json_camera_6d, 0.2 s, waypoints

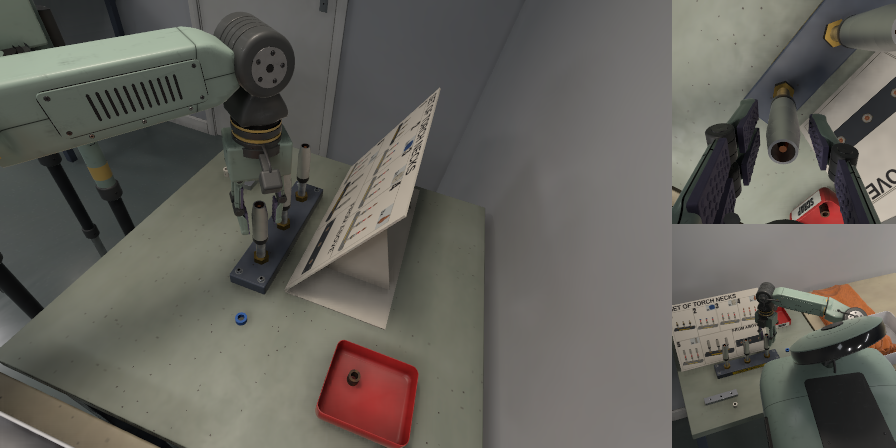R -123 -15 533, -14 69 71, 92 -18 35, 42. Base. Camera 526, 14 -69 -71
{"arm": {"position": [-0.123, -0.015, 0.533], "rotation": [-0.367, -0.705, 0.607, 0.920, -0.178, 0.349], "gripper": 0.042}, "base": [0.000, 0.000, 0.000]}

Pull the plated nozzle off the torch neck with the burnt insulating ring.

{"arm": {"position": [-0.119, -0.039, 0.510], "rotation": [-0.368, -0.704, 0.607, 0.920, -0.179, 0.349], "gripper": 0.042}, "base": [0.000, 0.000, 0.000]}
